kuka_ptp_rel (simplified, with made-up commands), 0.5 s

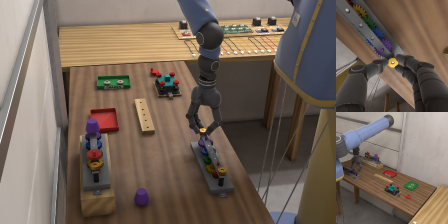R joints 109 7 -124 127 -54 -2 -114, 502 47 92, 0 0 -100, 73 -68 0, 16, tips 0 -20 177, 15 18 178, -15 18 178. Torso joints 795. Base. Camera 883 1310 915, -17 -85 -50, -98 18 2

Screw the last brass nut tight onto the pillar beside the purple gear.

PTP_REL {A1 -2.43, A2 1.50, A3 2.90, A4 -0.35, A5 -3.82, A6 -0.36, A7 50.59}
GRIP(0.2)
SET_thumb({thumb_x 0.0, thumb_y 1.9, thumb_z -0.7})
SET_index({index_x 0.0, index_y -1.5, index_z -0.9})
SET_middle({middle_x 0.0, middle_y -1.2, middle_z -0.7})
